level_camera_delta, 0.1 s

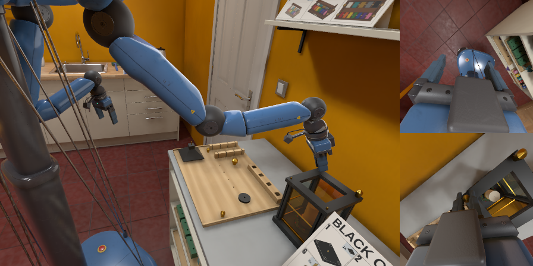R 454 442 618, 41 91 -4, -10 0 -99, 17. L -448 513 1037, 10 98 18, 86 0 -51, 94. Base. Camera 671, 3 48 88, 100 -6 0

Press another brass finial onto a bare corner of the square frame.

R500511500500500501483 L501500500 B500500500
